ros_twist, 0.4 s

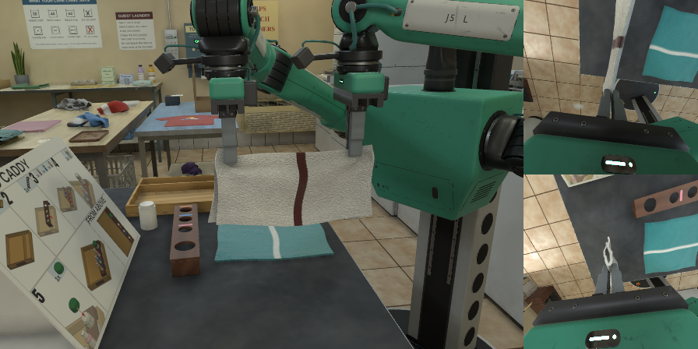R 683 30 281, -1 0 -100, -51 -86 0, 4. L 511 132 283, 0 0 -100, -53 -85 0, 4. Base. Camera 1000 557 443, -56 -77 -30, -81 59 -2

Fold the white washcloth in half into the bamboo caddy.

right_twist: {linear: {x: 0.000, y: 0.000, z: 0.000}, angular: {x: 0.00, y: 0.00, z: 0.00}}
right_gripper: {position: 0.000}
left_twist: {linear: {x: 0.000, y: 0.000, z: 0.000}, angular: {x: 0.00, y: 0.00, z: 0.00}}
left_gripper: {position: 0.000}
cmd_vel: {linear: {x: 0.000, y: 0.000}, angular: {z: 0.000}}
